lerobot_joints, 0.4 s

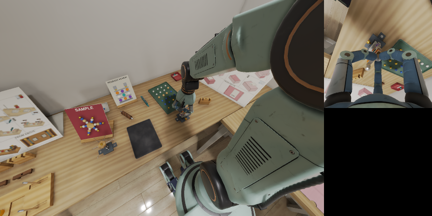R joints 16 -5 131 4 44 -27, 291 -87 105, 0 -1 -100, 99 15 0, 8, tips 0 -12 131, 11 5 131, -10 6 131. Torso joints 166. Base. Head -28 55. Camera 43 176 605, 51 -27 -82, -47 -88 0
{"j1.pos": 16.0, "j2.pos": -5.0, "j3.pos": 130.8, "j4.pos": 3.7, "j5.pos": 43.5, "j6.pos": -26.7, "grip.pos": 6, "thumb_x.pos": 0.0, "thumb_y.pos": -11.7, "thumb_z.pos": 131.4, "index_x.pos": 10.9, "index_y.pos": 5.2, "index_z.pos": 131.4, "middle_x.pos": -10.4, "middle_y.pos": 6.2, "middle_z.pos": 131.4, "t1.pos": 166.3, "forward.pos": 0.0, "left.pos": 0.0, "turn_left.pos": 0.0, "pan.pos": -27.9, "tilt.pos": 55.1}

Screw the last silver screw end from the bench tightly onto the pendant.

{"j1.pos": 15.9, "j2.pos": -5.0, "j3.pos": 131.0, "j4.pos": 3.6, "j5.pos": 43.2, "j6.pos": -25.4, "grip.pos": 10, "thumb_x.pos": 0.0, "thumb_y.pos": -14.7, "thumb_z.pos": 131.4, "index_x.pos": 13.9, "index_y.pos": 6.2, "index_z.pos": 131.4, "middle_x.pos": -13.4, "middle_y.pos": 7.2, "middle_z.pos": 131.4, "t1.pos": 166.2, "forward.pos": 0.0, "left.pos": 0.0, "turn_left.pos": 0.0, "pan.pos": -27.9, "tilt.pos": 55.1}
